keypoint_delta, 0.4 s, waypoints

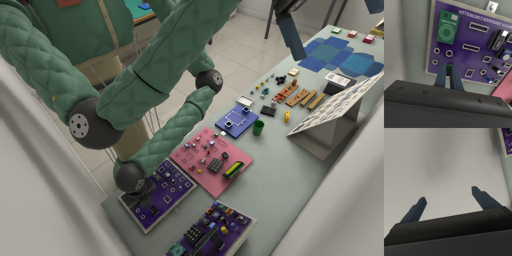R 191 157 305, 28 57 -77, -33 81 48, 110. L -225 793 308, 0 100 1, 72 0 69, 11. Camera 1649, -5 76 65, 100 6 0

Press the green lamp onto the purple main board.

R498499499502501501503501502 L482520467493500492509500506
